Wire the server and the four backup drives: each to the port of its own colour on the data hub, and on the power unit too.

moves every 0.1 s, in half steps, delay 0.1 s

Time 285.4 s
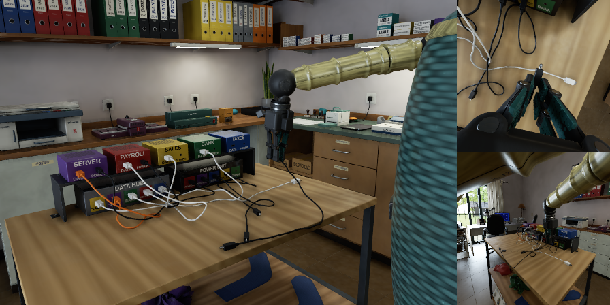C514 R535570530493599510582500557012e660489522

R429556566502498501500
R435554562
R446548555
R457542549
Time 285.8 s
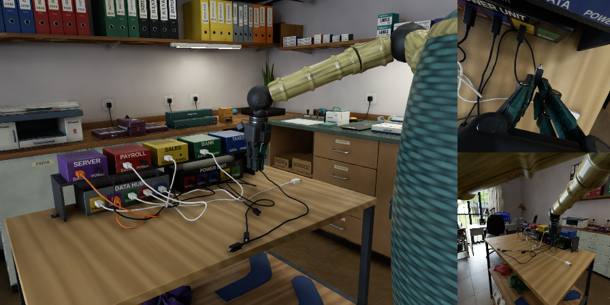C514 R520581544493599510581500559012e638483526

R468534541
R475524532
R486512517
R495504504
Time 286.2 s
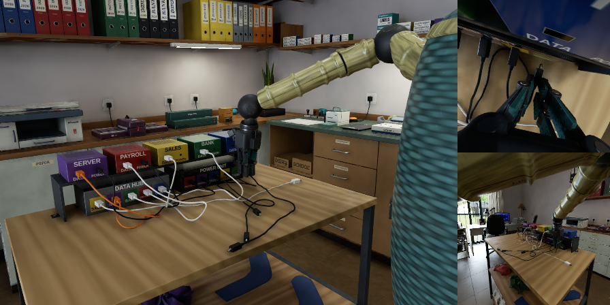C514 R513588552493599510581500559012e627483527

hold
hold
hold
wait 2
R497496505
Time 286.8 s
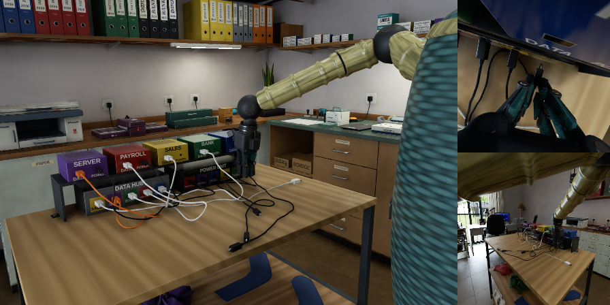C514 R513588553492599511581500558012e626483527

R496496511
R494496510
R495498509
R494498506
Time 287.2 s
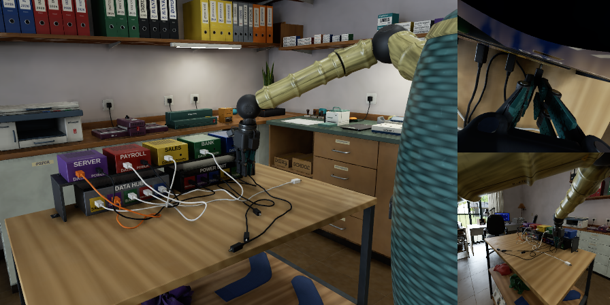C514 R513588554493599510581500558012e625483527

R493498508500502500500
hold
hold
hold
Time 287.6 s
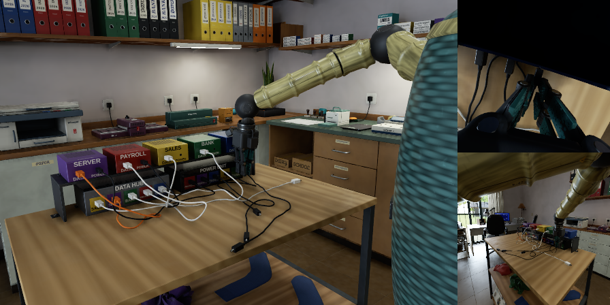C514 R512588555493599509581500558012e624484527

hold
R495498509
R490498513
R489498515
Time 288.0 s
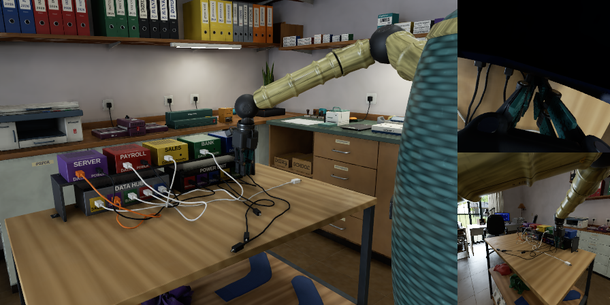C514 R511588556493599509581500558012e624484527

R489498515
R492498514
hold
hold
R498498508
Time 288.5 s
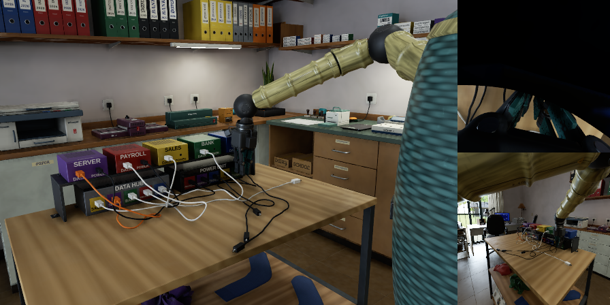C514 R511588556494599508581500558012e622484527

R501498503503500502520e513504501
hold
hold
R499498497
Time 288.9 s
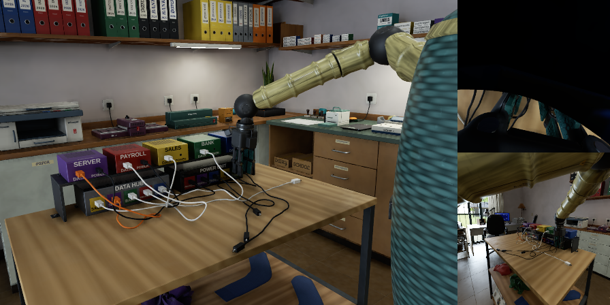C514 R511588557493599509581500558032e623484527

R501496494
R512484482
R524470465
R533458445500498500500
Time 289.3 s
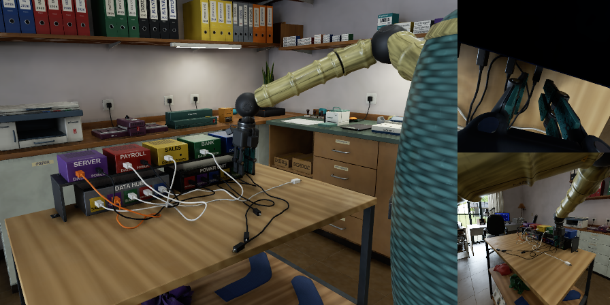C514 R513586554493599510581500558032e625483527

R535454430500492500500e558492491
R520468411498476499500e542496494
R505484393497458496500e518494496
R491494381496448495500e495490497
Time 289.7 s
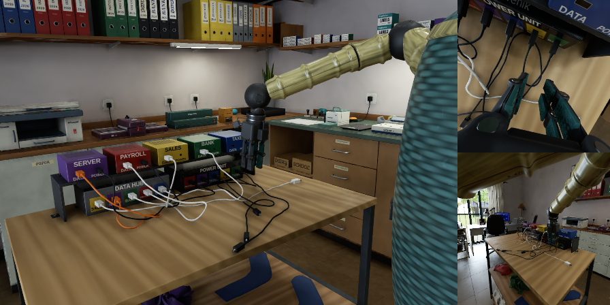C514 R518578537491599509573500568032e636481525

R485500375496442495500e476488498
R483502374497440496500e469486499
R483502374497440496500e460484498
R485502375496440495500e452480496
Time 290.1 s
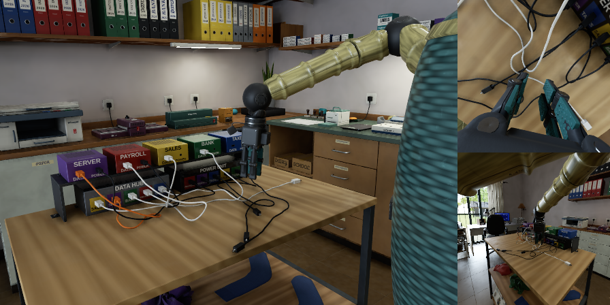C514 R515578511492600504538499593032e632478525

R485502375496440495500e441480495
R483502374497440496500e433480492
R483502374498440495500e425478490
R485502375498440495500e418478486
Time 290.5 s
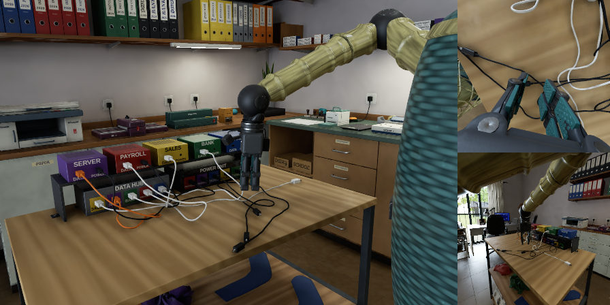C514 R512578483494600500493499600032e620473523

R482502376499440497526e411478482
R482504376499440497500e404478479
R484504377500440496500e398480473
R486504382500444496500e398484468
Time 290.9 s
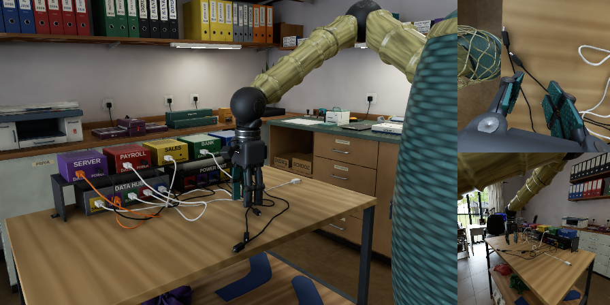C514 R508579456498600500450499587058e600468519

R486508394499450497500e406490468
R489516421499462497500e424500476
R493522450498476499500
R497516477
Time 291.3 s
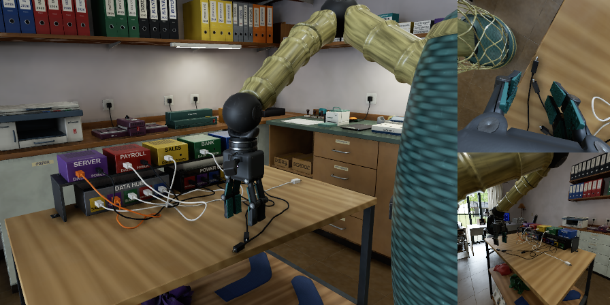C514 R506581437500600501425500566058e580465512

R499506493
R501500498500498500500
hold
R498500499500500500500
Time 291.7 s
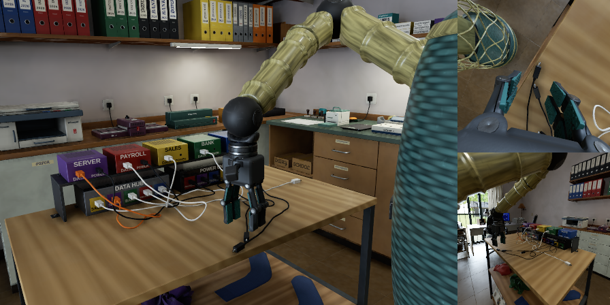C514 R506583435500600500422500563058e577465511

hold
hold
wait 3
R500506500509500491469
R500514500520500484500
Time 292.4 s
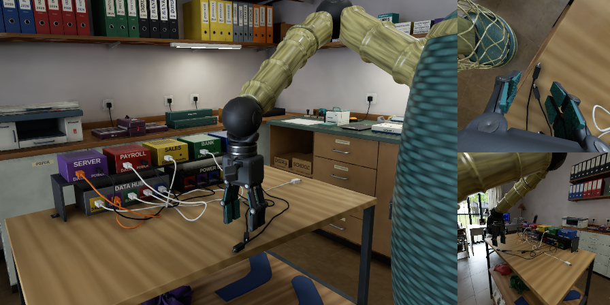C514 R505583435500600500423500563058e576465511

R497522496528500479500e411478441
R497528496529500477500
R500528500520502484500
R500528500509500491500
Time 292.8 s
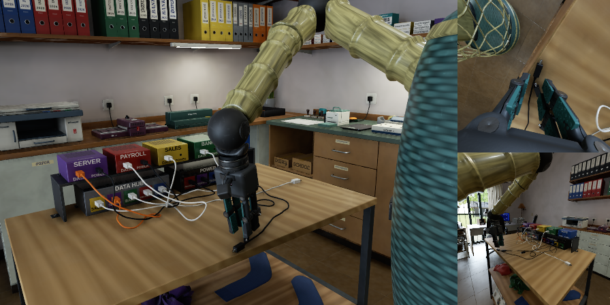C514 R505587435515597518423500564027e559461500

R502526501
R500522500500500500473
R500512500
R501504498
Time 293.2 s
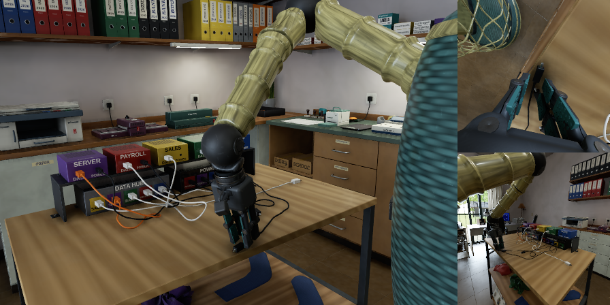C514 R505593435519596522423500564027e553463496

Re500506504
hold
hold
hold
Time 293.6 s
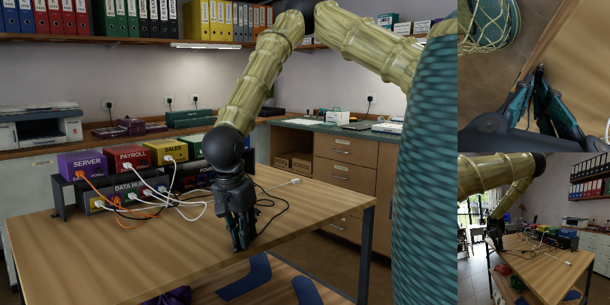C514 R505594435518596522423500564012e552464497

hold
R500478500
R501454503500502500500
R509430512500510500500e551464508
R521416523500520500500e574460516
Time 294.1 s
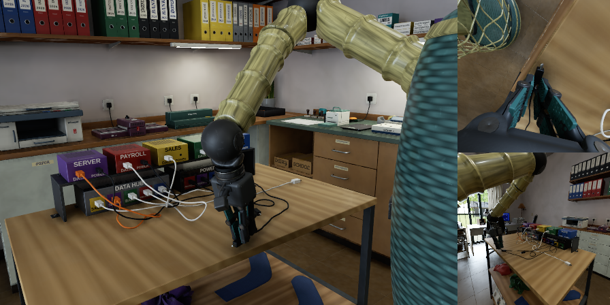C514 R505589435518596521423500564012e555461497

R533410539501532498500e594460525
R541410553501540498500e608464528
R545414559501546498500e617468529
R547416563501548498500e619476525
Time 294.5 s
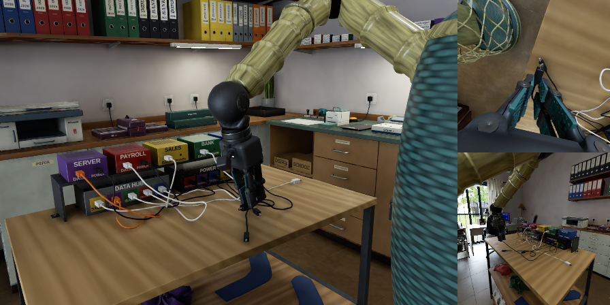C514 R512569443522596517440500580012e576452502

R549422569501548498500e622484524
R552430575501550498500e623494523
R553438582501550498500e622504520
R552446587501550498500e618512518
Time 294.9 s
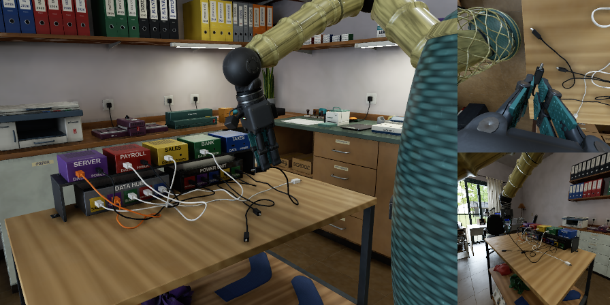C514 R523552458527596507472500596012e604449508

R551450588502550497500e612520517
R552450591502550497500e608524512
R552450591501550498500e605530508
R549452592501550498500e598530505
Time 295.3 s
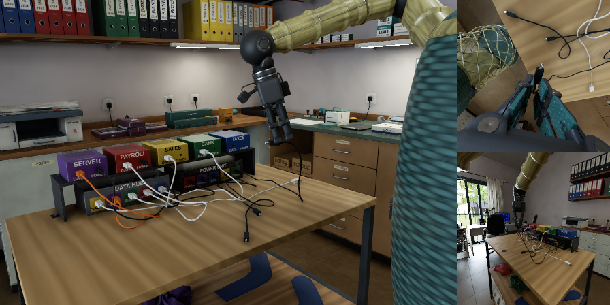C514 R535541478528596496510501599012e630453512

R545456596502552497500e583530503
R530464597502554497500e562526500
R492488596502552497500e514512503
R454514591504548497500e467496507
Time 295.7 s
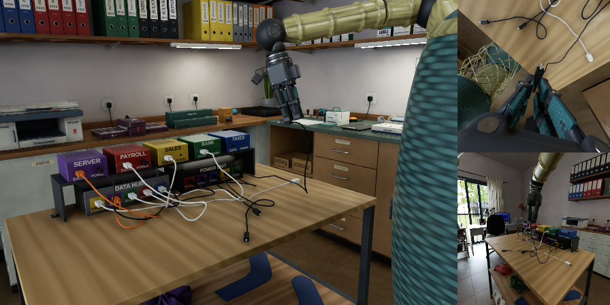C514 R545531498525596485548501588012e650461513

R425536577503540499500e433488509
R414546564503532499500e415488509
R410550558503528499500e406492509
R408552554502524501500e405502511
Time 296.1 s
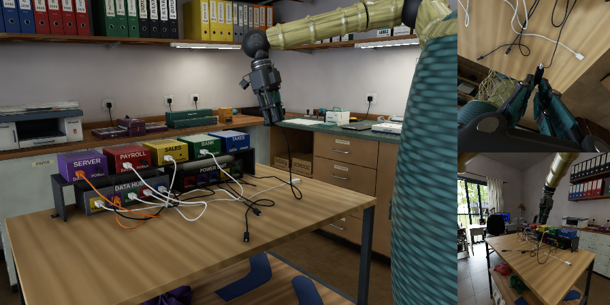C514 R531537516521595478572500569012e637459515

R408556549501516503500e403510510
R408556545503510502500e401516509
R413554541
R420554540
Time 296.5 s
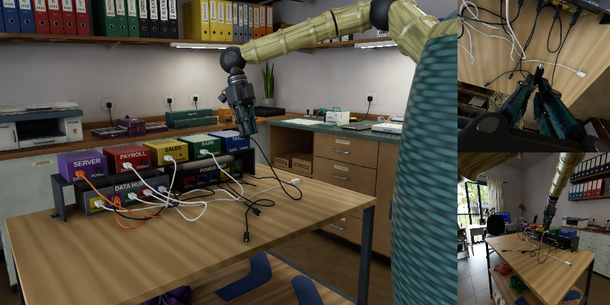C514 R512548527518595476581500559012e615461517

R435548539
R448542540501500503500
R463534537e457530508
R474526529e469526506
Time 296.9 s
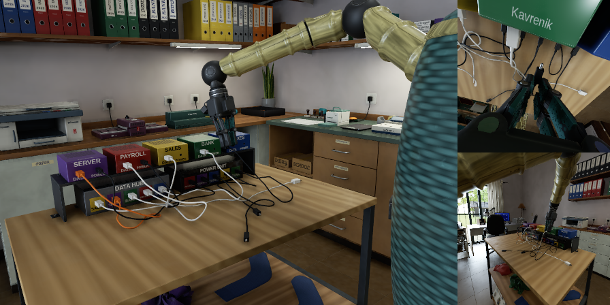C514 R497558536517596476581500559012e597466517

R487514516
hold
R498498499
hold
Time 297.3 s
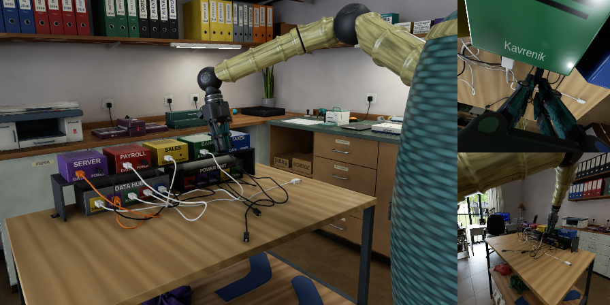C514 R494562540517596476581500559012e593469518

hold
hold
R501498498
hold
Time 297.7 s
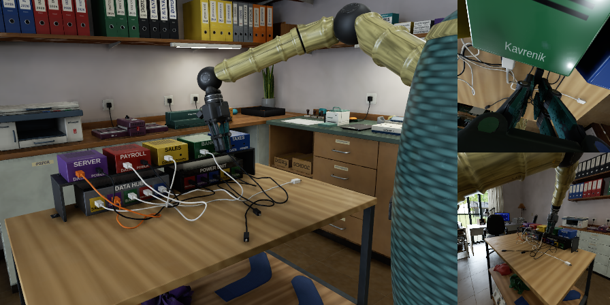C514 R494562540517596476581500559012e593469518

hold
hold
hold
R496498503
R492496507
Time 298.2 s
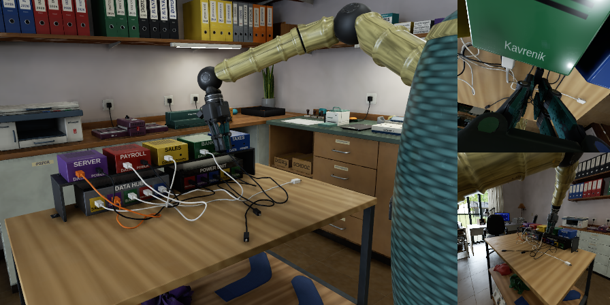C514 R494562540517596476581500559012e593469518

R491498509
R494500506
R494500506
R494498506500500500500
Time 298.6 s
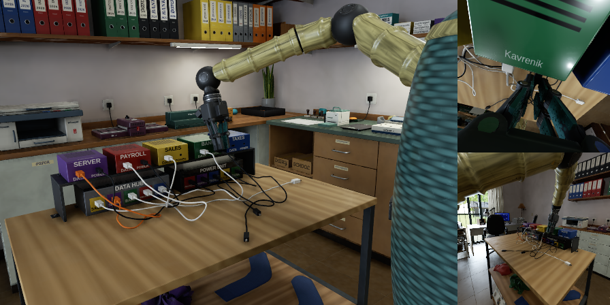C514 R492562542517596476581500559012e591470518

R494500506
hold
hold
R494502506
R491502511
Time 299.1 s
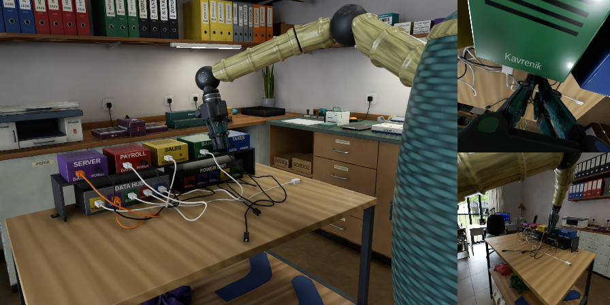C514 R492561543517596476581500559012e590470518

R489502515
R489502515
R490502513
hold
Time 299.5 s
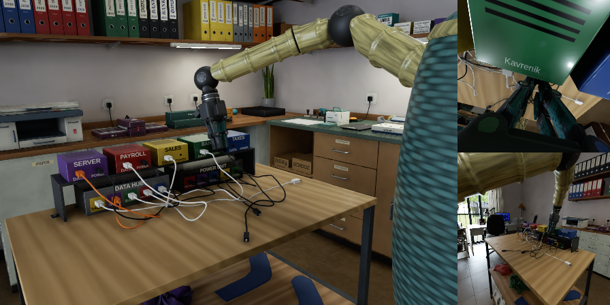C514 R491561544518595475581500558012e588471518

R490502513503500502500
hold
R491502511
R496502507
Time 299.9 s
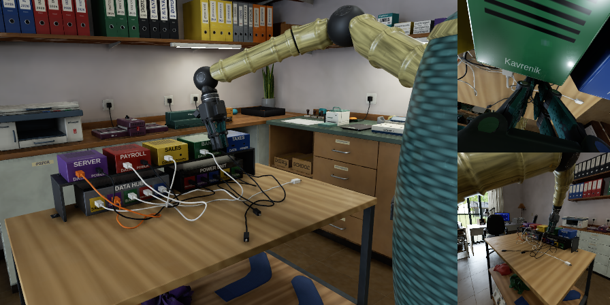C514 R491561544518595475581500558012e588471518

R499502502503500502520
R500502500
hold
hold
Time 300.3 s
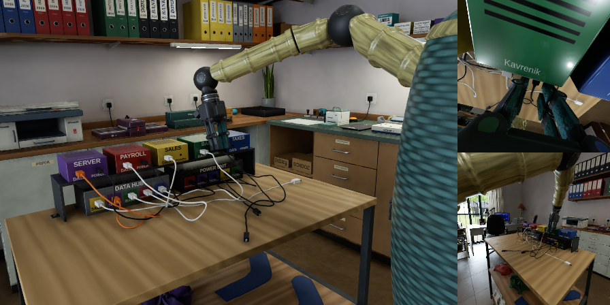C514 R491562544518595476581500558026e588471518

R502494497
R509478489e518492501
R517462482502504501500e534482501
R539454480503518502500
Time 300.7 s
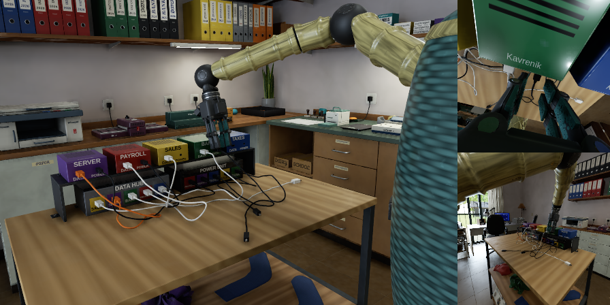C514 R492559542517596476582500558032e590470518

R560456483505536503500
R578474496507552504500
R585494508510564503500e617480499
R586508514512570502500e614486497
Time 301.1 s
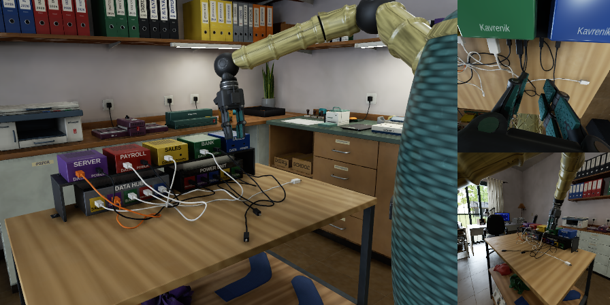C514 R506552540507597477595500530032e608462517

R584514513512570500500e606486491
R583520512513568498500e592486487
R583532512512568495500e580486483
R582546514512566495500e565486482
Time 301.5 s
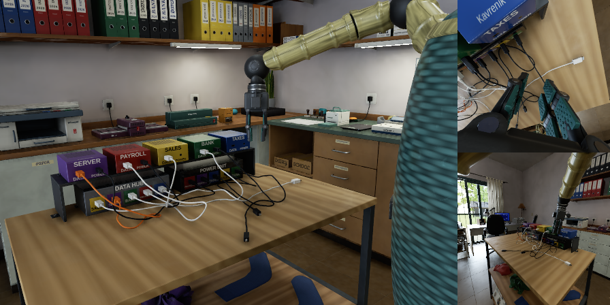C514 R523555543497599485599500483032e632459516

R579556514510562494526
R574562511508558493500
R566566509508554493500e514484487
R561566509507550492500e503486490
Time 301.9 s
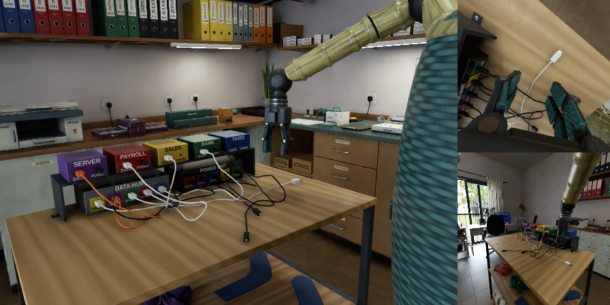C514 R542569547496600495576500435058e644456512

R558562507507546492500e493486492
R545546505504536493500
R530528503503524495500
R515514502502512497500
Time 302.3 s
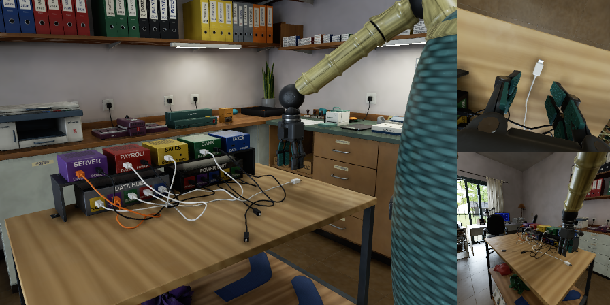C514 R554582548499600499552500415058e644454510

hold
hold
hold
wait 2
R497498498
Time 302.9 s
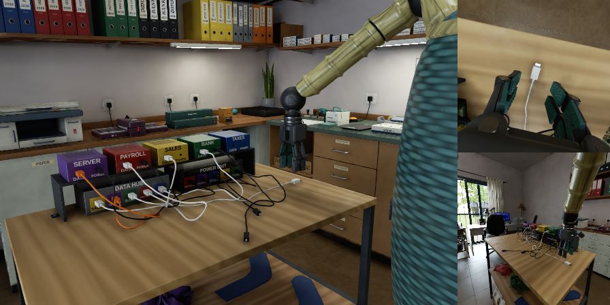C514 R555583549500600500550500413058e643453510

hold
hold
hold
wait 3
R501514498500500500474
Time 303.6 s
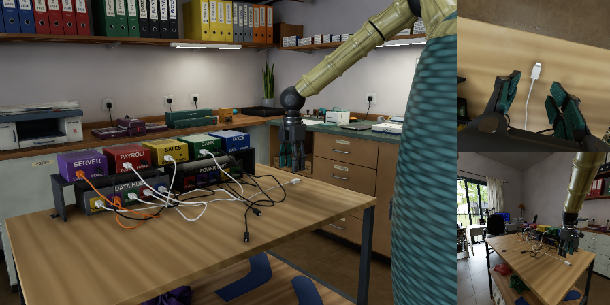C514 R555583549500600500550500413058e642453510

R501532498500498500500e493516512
R498538499e494520515
R498536499502498501500
R501530498
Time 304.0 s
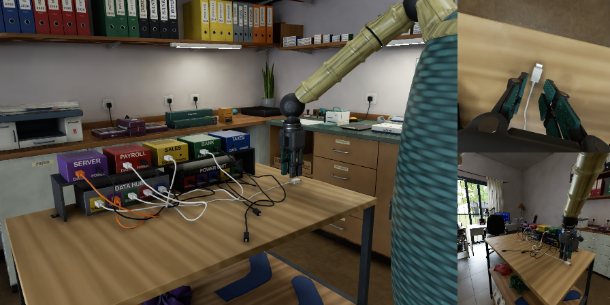C514 R554589549500600500551500414032e641455512

R499524497
R501522498
R500522500
R500512500
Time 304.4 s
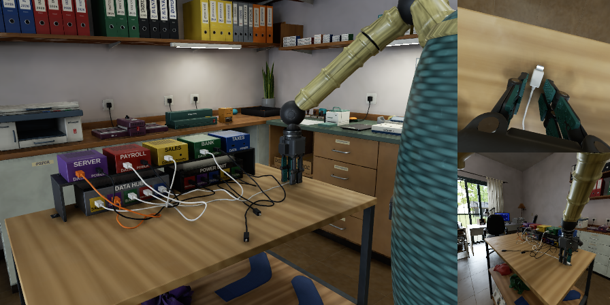C514 R555595548500600500551500414032e638457513

hold
hold
R499500497500500500468
hold
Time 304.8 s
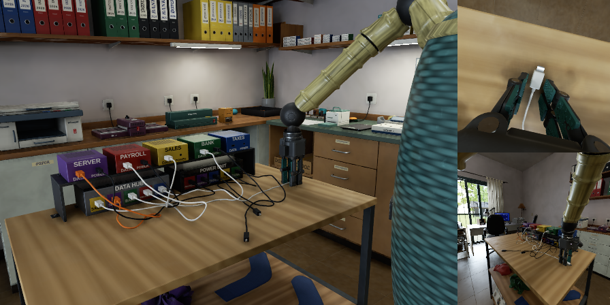C514 R555596549500600500551500414032e637458514

hold
R500500500
Re507508504
hold
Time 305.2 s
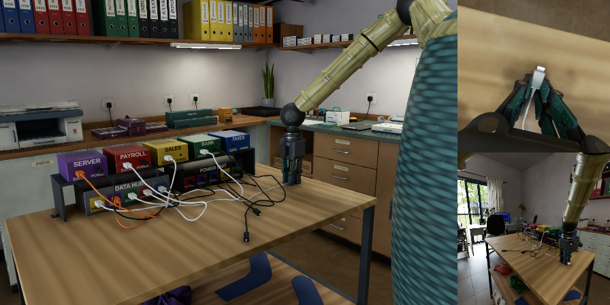C514 R555596548500600500551500414017e637458514

hold
hold
R498480499
R495456497500496500500
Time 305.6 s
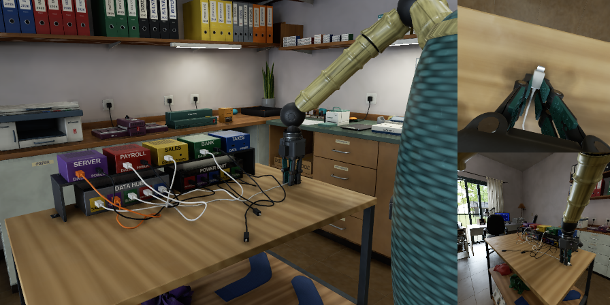C514 R555596549500600500551500414017e638459514

R484436491500480500500e521484487
R472428484498464499500e522490489
R460436482498448499500e511498497
R450448479500434500500e501506503
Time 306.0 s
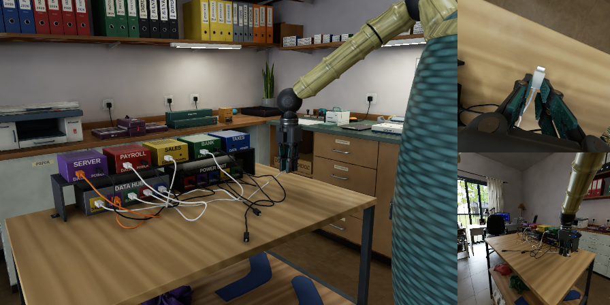C514 R550582546500600500567500426017e642455511

R444452478500428500500e492508507
R443454479500428500500e486510508
R442456486499428502500e482512511
R443460491499428502500e477512512
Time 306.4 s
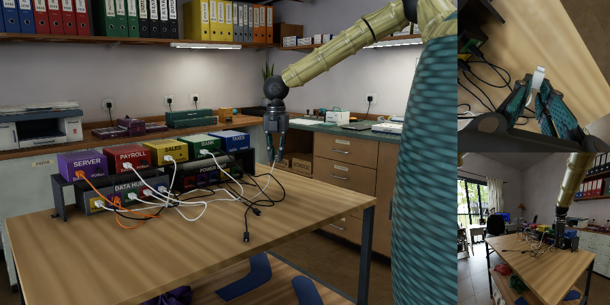C514 R538572542500600500596500472017e640456512

R442462497500428500500e472514514
R438464504500428500500e465514513
R437468511499430502500e459514512
R437472518499434502500e455514511
